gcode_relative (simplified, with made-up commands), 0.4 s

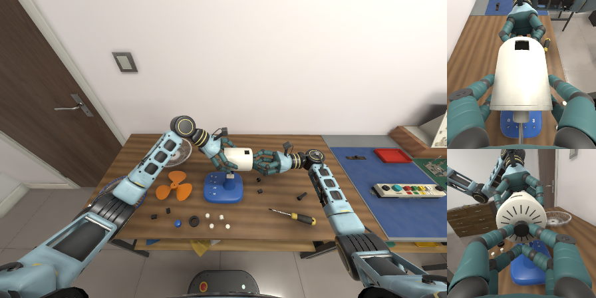R 495 -126 210, 1 100 -9, 99 -2 -17, 17, tips 18 -16 129, 19 16 130, -19 5 126, -19 -4 126. L 500 -30 233, -1 -71 -70, -100 2 -1, 77, tips 19 46 130, 19 -47 131, -19 -48 131, -19 48 131. Base. Head 0 47. Camera 133 -1 681, 68 0 -73, 0 -100 0

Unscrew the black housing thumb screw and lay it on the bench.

T1 G91 G1 X-1.9 Y-1.5 Z0.9 A0.2 B6.7 C-0.1 S28.9
T1 M100 (thumb) 0.1 -25.9 9.4
T1 M100 (index) 0.0 34.6 17.8
T1 M100 (middle) 0.0 28.9 15.7
T1 M100 (ring) 0.0 -29.3 15.7
T2 G91 G1 X0.0 Y0.0 Z0.0 A0.0 B0.0 C0.0 S62.2
